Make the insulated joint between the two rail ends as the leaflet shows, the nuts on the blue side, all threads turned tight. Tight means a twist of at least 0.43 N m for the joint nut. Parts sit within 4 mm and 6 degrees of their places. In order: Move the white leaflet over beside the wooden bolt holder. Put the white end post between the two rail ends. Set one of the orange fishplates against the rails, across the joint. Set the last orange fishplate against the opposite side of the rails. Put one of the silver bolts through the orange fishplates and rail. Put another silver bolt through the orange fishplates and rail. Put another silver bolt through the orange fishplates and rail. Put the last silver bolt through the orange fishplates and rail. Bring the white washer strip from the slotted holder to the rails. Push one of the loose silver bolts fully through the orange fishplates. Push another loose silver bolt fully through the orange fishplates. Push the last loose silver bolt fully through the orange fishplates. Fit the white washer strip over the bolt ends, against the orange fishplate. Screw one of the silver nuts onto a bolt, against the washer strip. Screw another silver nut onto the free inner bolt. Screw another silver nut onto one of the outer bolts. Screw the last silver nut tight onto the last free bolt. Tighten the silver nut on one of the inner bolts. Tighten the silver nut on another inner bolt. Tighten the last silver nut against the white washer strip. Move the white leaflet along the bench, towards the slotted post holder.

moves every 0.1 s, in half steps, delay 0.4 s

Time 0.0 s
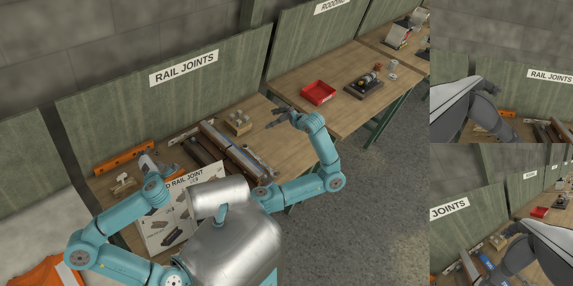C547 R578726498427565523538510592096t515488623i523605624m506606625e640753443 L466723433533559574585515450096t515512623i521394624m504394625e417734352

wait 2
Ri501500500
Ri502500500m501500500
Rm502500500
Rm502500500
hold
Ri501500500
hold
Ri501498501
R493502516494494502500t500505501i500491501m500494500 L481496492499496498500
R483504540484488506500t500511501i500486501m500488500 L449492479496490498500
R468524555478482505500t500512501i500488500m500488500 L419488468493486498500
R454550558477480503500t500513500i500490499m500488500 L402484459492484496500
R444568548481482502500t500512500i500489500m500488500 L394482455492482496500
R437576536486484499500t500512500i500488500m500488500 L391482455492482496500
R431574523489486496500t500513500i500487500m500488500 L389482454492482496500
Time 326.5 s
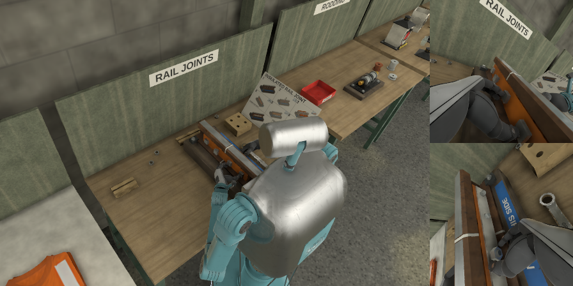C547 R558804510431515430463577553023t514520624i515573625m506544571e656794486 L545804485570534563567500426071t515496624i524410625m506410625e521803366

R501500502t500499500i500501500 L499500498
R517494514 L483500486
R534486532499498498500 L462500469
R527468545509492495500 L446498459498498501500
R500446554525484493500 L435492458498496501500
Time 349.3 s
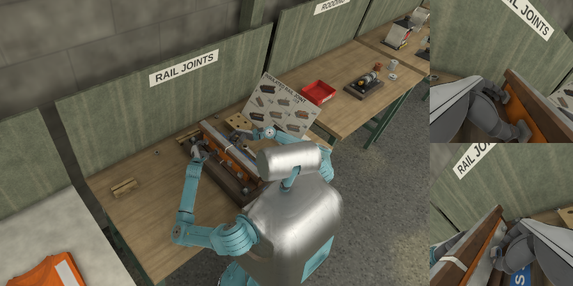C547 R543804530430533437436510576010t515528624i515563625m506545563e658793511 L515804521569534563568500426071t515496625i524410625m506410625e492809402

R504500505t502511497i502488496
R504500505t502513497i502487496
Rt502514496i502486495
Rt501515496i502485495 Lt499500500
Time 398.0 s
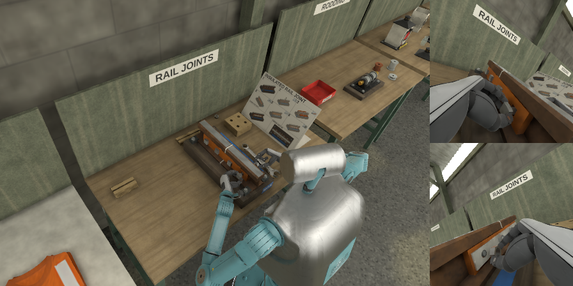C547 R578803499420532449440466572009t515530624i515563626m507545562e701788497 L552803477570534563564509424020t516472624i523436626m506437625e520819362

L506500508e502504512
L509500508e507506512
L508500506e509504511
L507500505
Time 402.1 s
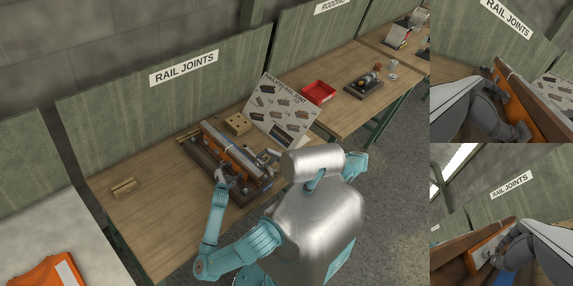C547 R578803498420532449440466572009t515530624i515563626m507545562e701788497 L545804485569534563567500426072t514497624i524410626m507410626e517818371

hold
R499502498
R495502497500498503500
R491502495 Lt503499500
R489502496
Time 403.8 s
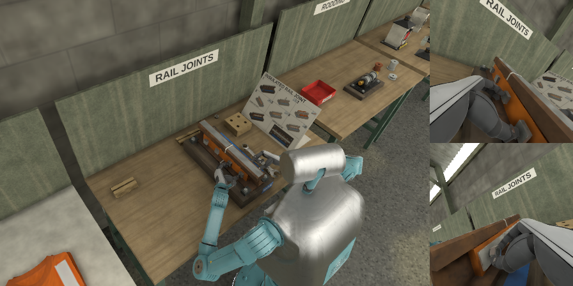C547 R573804495420532448440466572009t515530624i515563626m507545562e697794496 L545804485570534563567500426072t515496625i524410626m507410626e517818371

R499500498491500495500
R499500498480500485500
R499500498473500476500
R497500500468500474500 Lt504499500
R497500500468500474500
R499500498468500474500
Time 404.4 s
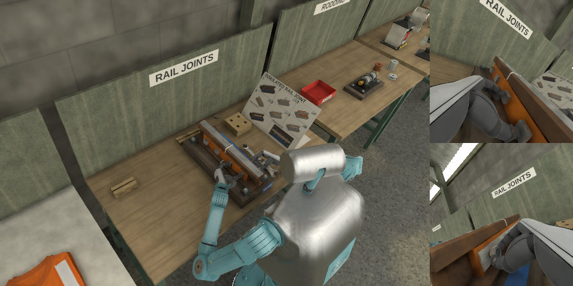C547 R573804495421531448439468573009t515530624i515563626m507545562e697793497 L545804485570534563567500426072t515497625i524410626m507410626e516818371

R499500498470500473500
R497500500468498474500
R500500500476498481500
R504500502488500489500 Lt503499500
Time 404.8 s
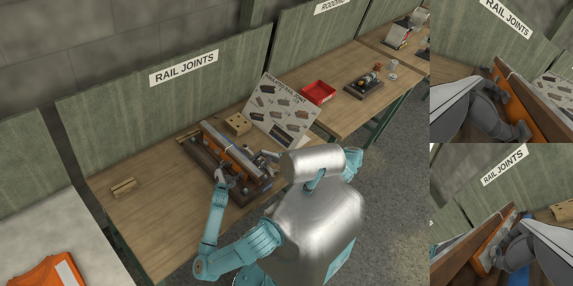C547 R573804495426533441436495577009t514530624i515563626m507545562e696785503 L545804485570534563567500426072t515497624i524410626m507410626e516818371

R505500503
R504500505
hold
hold
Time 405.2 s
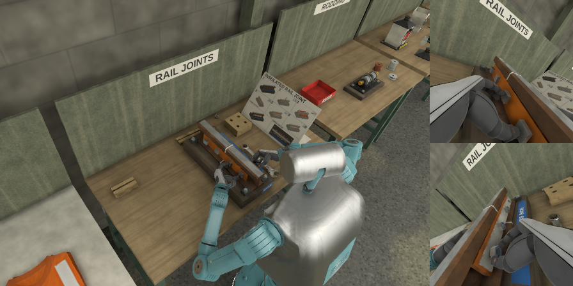C547 R573804495432532434437521575009t514530624i515563626m507545562e693779509 L545804485570534563567500426072t515497624i524410626m507410626e516818371

R500498500517504514500t501512497i502488497e511532478
R498496494536510528500t500503499i500497499
R501496494534510526500t500499500i500501500
Rt500498500i500501500 Lt503500501
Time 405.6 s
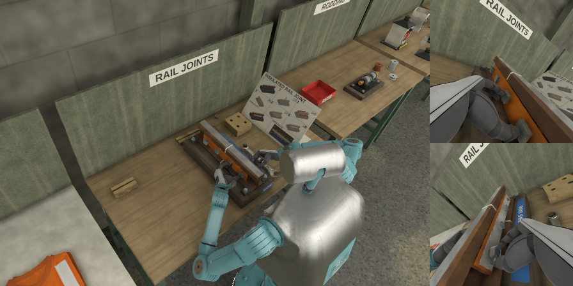C547 R573804495433532433437523574009t515530624i515563626m507545562e693778509 L545804485570534563567500426071t516496624i524410626m507410626e517818371

R504490492t500498500i500501500
R514476483t500498500i500502500
R516494482t500496500i500504500m500500502
R510534490t501496500i501501499m500499506
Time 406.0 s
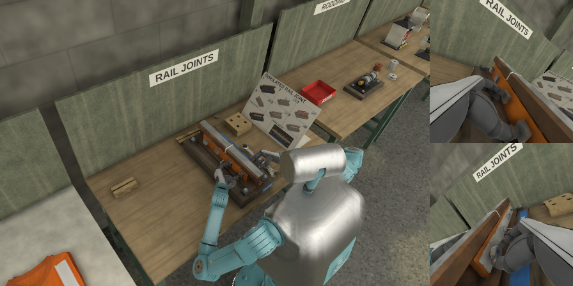C547 R573803495425534444440499580011t514529624i515565626m507545562e696787502 L545804485570534563567500426071t515496624i524410626m507410626e517818371

R490550510
R471530531t501499500i501494498m500500506 Lt503500500
R471488537i500497499m500500506
R485452520i500499500m500500505
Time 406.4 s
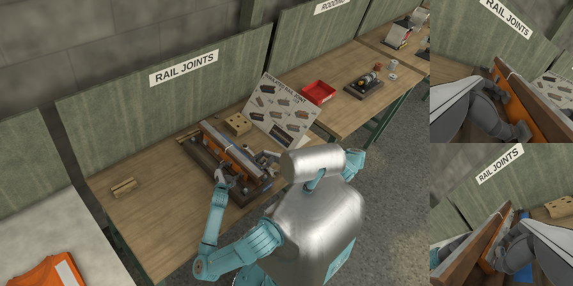C547 R575802492424534444440498580019t514526624i515574627m507545563e698787500 L545804485570534563567500426071t515496625i524410626m507410626e517818371

R509448492m500499504 Lt503499500
R530470467t505508499
R530514465500500500500t503506499
R516548482t501502500
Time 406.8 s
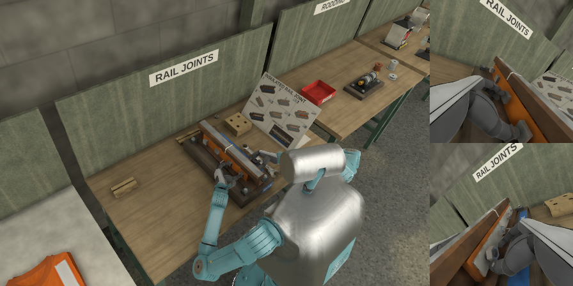C547 R570805497425534444440499580022t512519625i515570625m507544571e694789502 L545804485570534563567500426072t515497625i524410626m507410626e517818371

R493550511
R473534533t499499500i499494499 Lt503500500
R470488535
R484452518i500499500
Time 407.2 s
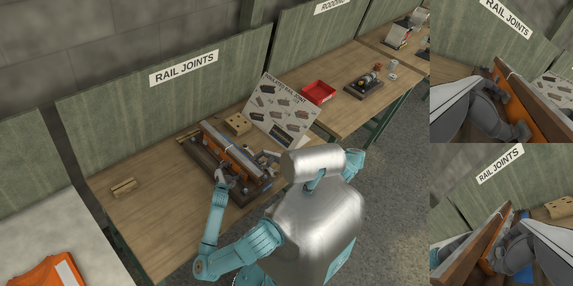C547 R574802492424534444440498580018t516525624i516573626m507543574e698787501 L545804485570534563567500426071t515496624i524410626m507410626e517818371

R509448492 Lt503499500
R530466467t506507500e529476492
R530512465t504506500 Lt503499500
R516548482t501502500
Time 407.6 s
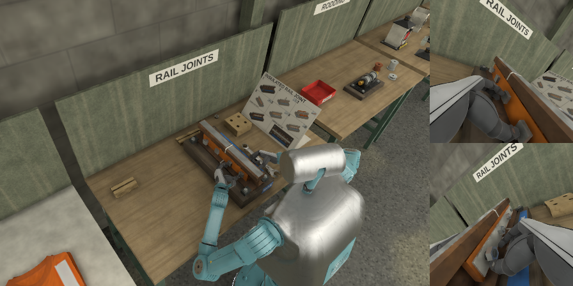C547 R570805497425534444440499580020t511521624i515569625m507543574e694789502 L545804485570534563567500426072t515497624i524410626m507410626e517818371

R492550509
R473534533
R470488535t500499500i500497500
R485452520
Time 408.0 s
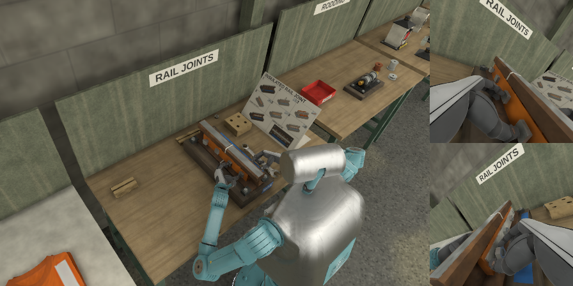C547 R574801492424534444440498580018t516525624i516572626m507543574e698786501 L545804485570534563567500426072t515496624i524410626m507410626e517818371

R509448492
R530466467t507507500
R530512465 Lt503499501
R515550480t501502500
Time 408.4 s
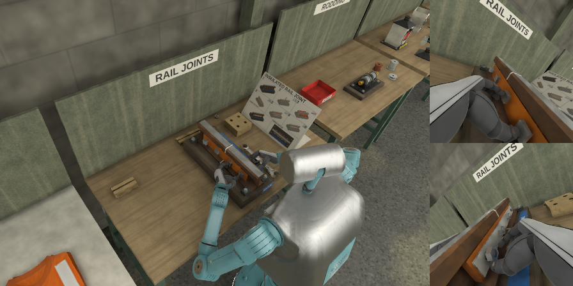C547 R570805497425534444440499580020t511521625i515570626m507543574e694789503 L545804485570534563567500426072t515497624i524410626m507410626e517818371

R492552509t499500500
R473534533i499495499
R470486535
R485452520
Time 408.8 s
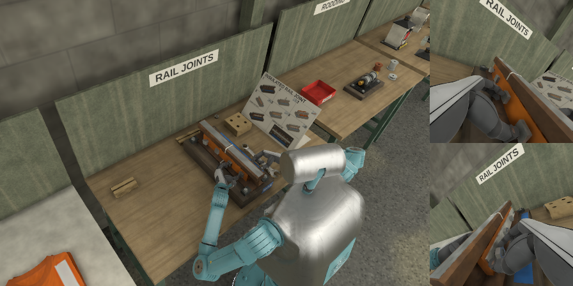C547 R574801492424534444440498580018t516524625i516572626m507543574e698786502 L545804485570534563567500426071t515496624i524410626m507410626e517818371

R509448492
R530466467t507507499
R530492465t504507499e530486483 Lt503499500
R518500480t501502500
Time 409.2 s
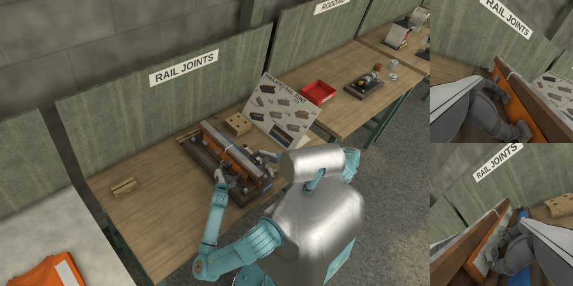C547 R570805497425534444440499580021t511520625i515569625m507543574e693789503 L545804485570534563567500426072t515497625i524410626m507410626e516818371

hold
hold
R500506500 Lt503499500
R500532500
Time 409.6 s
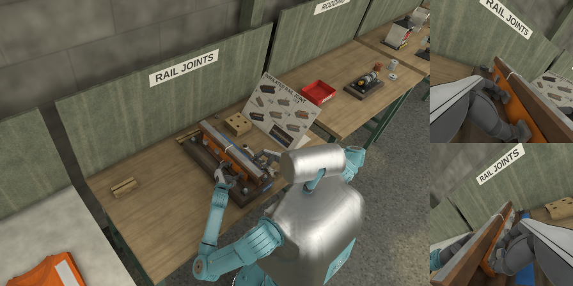C547 R574799492424534444440498580016t516525624i515569625m507543574e697785502 L545804485570534563567500426071t515496625i524410626m507410626e516818371

R498554504
R482550522
R468516537 Lt503499500
R474472532
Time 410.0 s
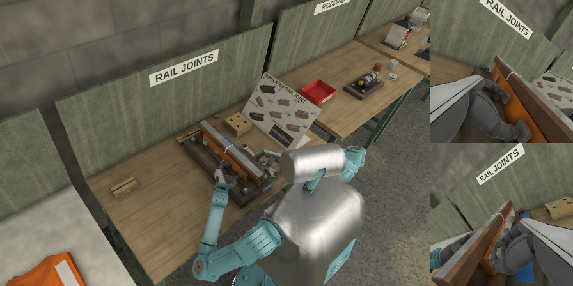C547 R574800491424534444440498580017t516525625i515570625m507543574e698784502 L545804485570534563567500426071t515496624i524410626m507410626e517818371

R495446509
R518452480
R532482463t506508499
R527530470
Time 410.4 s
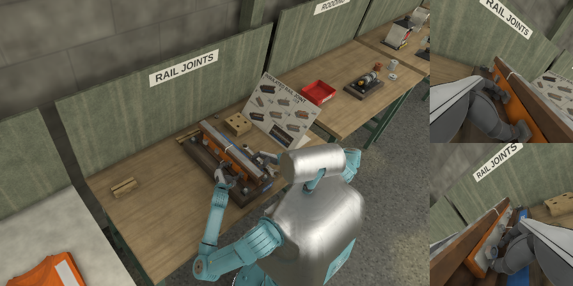C547 R570806497425534444440498580018t515524625i515570625m507543574e694788503 L545804485570534563567500426072t515497624i524410626m507410626e517818371

R508554491t500501500
R484548521
R468516537t499499500i500494499
R476472530i500498500
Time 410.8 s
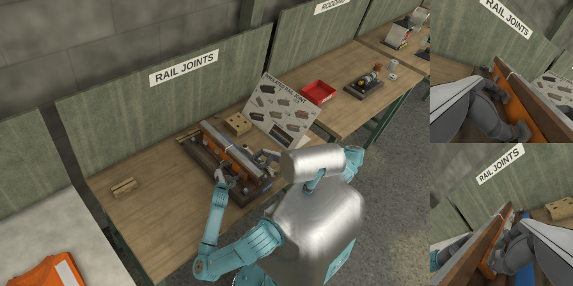C547 R574800492425534444440498580017t515524625i515570625m507543574e697785503 L545804485570534563567500426072t515496624i524410626m507410626e517818371

R494446508e495466525
R518452480
R533484465t506508499
R527530470 Lt503499501
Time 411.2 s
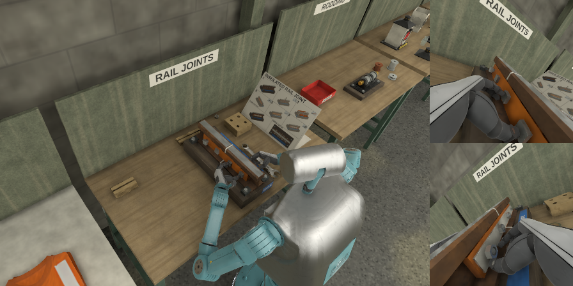C547 R570806496425534444440498580018t514524625i515569625m507543574e694788503 L545804485570534563567500426072t515497624i524410626m507410626e517818371

R508554491t501501500
R482548520
R468514537i500494499
R476472530
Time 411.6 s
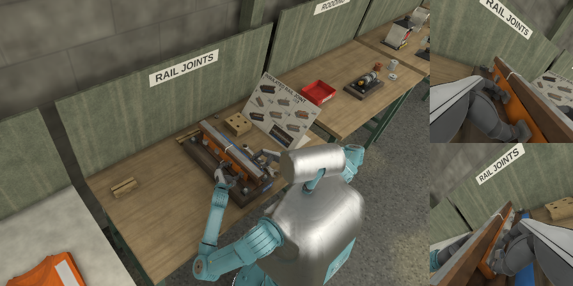C547 R574800492425534444440498580017t515524624i515569626m507543574e696784504 L545804485570534563567500426071t515496624i524410626m507410626e517818371

R494446508i500500499
R518454480i500501500
R533484465t505508499i500501500
R527530470t502503500 Lt503499500
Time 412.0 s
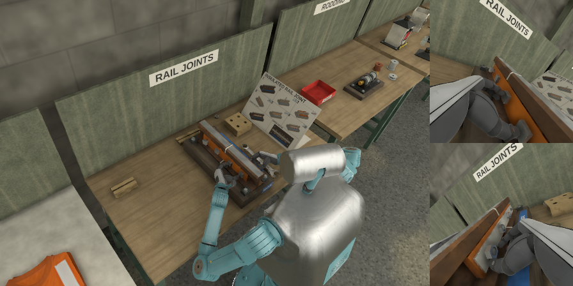C547 R570806496425534444440498580018t515523624i515569625m507543574e694788504 L545804485570534563567500426072t515497625i524410626m507410626e516818371

R508554491t500501500
R484548521
R468514537i500493500
R474472532i500498500 Lt503499500
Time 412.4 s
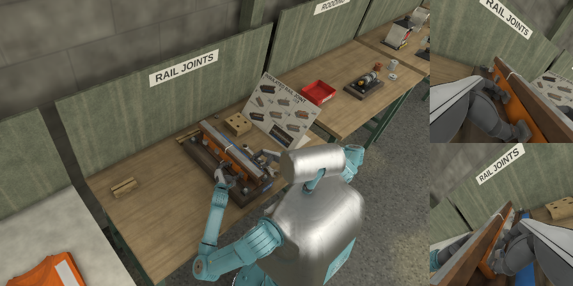C547 R574800492425534444440498580017t515524624i515570625m507543574e696784504 L545804485570534563567500426071t515496625i524410626m507410626e516818371

R492446509e493466524
R518454480
R533482465t507508499 Lt503499500
R527530470t503504500
